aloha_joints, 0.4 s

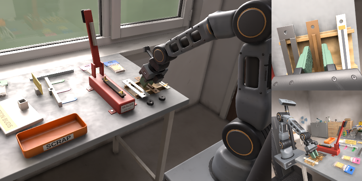R joints -5 7 122 -5 23 8, 507 33 29, 48 1 -88, 2 -100 0, 25. Torso joints 240. Camera -149 563 504, 69 -50 -53, -56 -83 5
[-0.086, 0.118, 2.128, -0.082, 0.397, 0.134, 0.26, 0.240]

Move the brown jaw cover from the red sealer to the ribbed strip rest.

[-0.086, 0.120, 2.128, -0.082, 0.394, 0.134, 0.42, 0.240]
